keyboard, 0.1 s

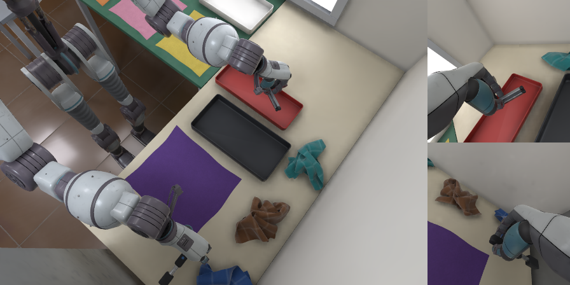R -56 967 21, -1 100 1, 77 1 -64, 18, tips 22 38 153, 30 76 154, 6 77 154. L 212 942 549, 1 100 0, -93 0 -36, 4, tips 22 -45 152, 30 -69 154, 6 -70 155. Base. Camera 1047, 0 94 34, 100 0 0

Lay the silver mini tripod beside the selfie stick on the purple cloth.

R> x15 L> a14 r1 s10 e3 x4
